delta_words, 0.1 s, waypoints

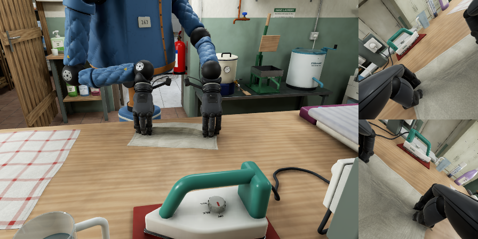R -111 382 732, 0 100 0, -1 0 -100, 0, tips 16 37 124, 24 50 125, 6 50 125, -13 47 121. L 98 382 727, 0 100 -1, 1 1 100, 0, tips 19 -46 119, 25 -60 125, 6 -60 125, -13 -53 121. Camera 399, 0 42 91, 100 0 0

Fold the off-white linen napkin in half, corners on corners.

R right 0t506535482i498478489m500489494r500500500 L right 1 down 3 away 1 ccw 1t501481491i498522491m500511494r500499501
